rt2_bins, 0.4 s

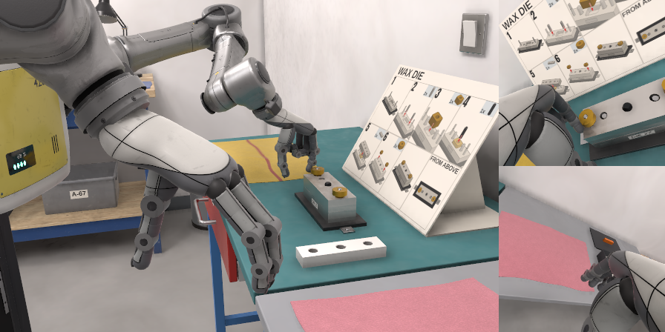R 600 -402 1052, 0 0 -100, 100 -5 0, 104, tips 9 -10 133, 25 112 135, 7 113 135, -11 113 131. L 592 256 924, 0 0 -100, -74 -68 0, 27, tips 14 -20 134, 15 -81 135, 7 -47 80, -11 -43 71. Base. Camera 749 -801 1278, -23 92 -31, 97 23 -4

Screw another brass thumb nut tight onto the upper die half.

0 128 129 128 128 128 128 0 128 128 128 128 128 128 128 128 128 128 128 128 135 132 128 128 128 128 179 128 128 128 129 128 128 128 128 128 128 128 128 128 128 128
